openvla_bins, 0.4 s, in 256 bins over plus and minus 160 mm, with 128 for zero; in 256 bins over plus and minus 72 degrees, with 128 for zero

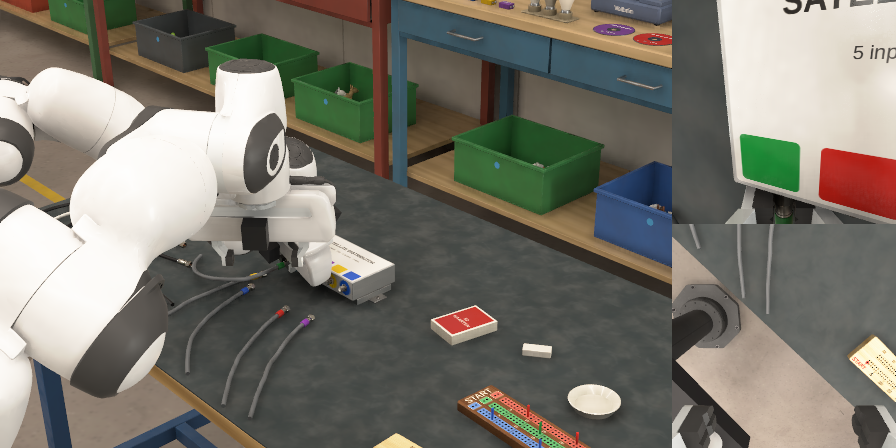R -100 44 1517, 3 84 54, 100 1 -8, 80. L -86 65 2003, -5 64 77, 61 63 -48, 11. Camera 968, -3 -90 -44

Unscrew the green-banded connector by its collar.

128 128 129 128 128 128 255 127 128 129 118 132 120 21
